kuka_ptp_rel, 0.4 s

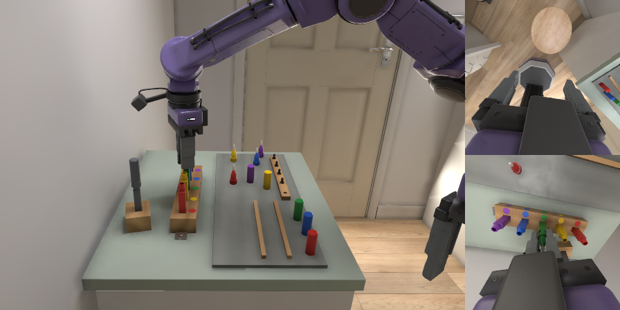R joints 124 12 -43 72 53 -73 160, 509 -563 102, 0 0 -100, 21 98 0, 17. L joints 142 -4 40 91 -5 -69 67, 475 -7 165, 0 0 -100, 0 -100 0, 94. Torso joints 694. Camera 834 57 421, -54 -74 -40, -82 58 3

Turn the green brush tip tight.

R: PTP_REL {A1 0.09, A2 0.11, A3 0.03, A4 -0.18, A5 -0.11, A6 -0.33, A7 0.28}
R: GRIP(32.1)
L: PTP_REL {A1 0.03, A2 0.03, A3 0.00, A4 0.06, A5 -0.01, A6 0.03, A7 0.00}
